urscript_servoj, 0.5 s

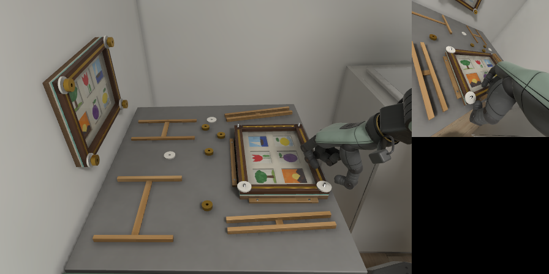R joints -50 -6 132 -32 -101 44, 400 228 832, 2 -1 -100, 99 -13 2, 26, tips 22 25 129, 22 87 130, 8 52 89, -13 49 80. Torso joints 583. Base. Camera 218 758 1306, 61 -54 -58, -69 -73 -4
servoj([-0.8718, -0.0995, 2.2995, -0.5666, -1.7665, 0.7652])
rq_move(197)
set_thumb([0.022, 0.025, 0.129])
set_index([0.022, 0.087, 0.130])
set_middle([0.008, 0.052, 0.089])
set_ring([-0.013, 0.049, 0.080])
set_torso([0.583])
set_base([0.000, 0.000, 0.0000])

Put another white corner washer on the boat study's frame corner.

servoj([-0.9434, -0.1012, 2.3029, -0.5657, -1.7724, 0.7769])
set_ring([-0.013, 0.048, 0.079])
set_base([0.005, 0.000, -0.0361])
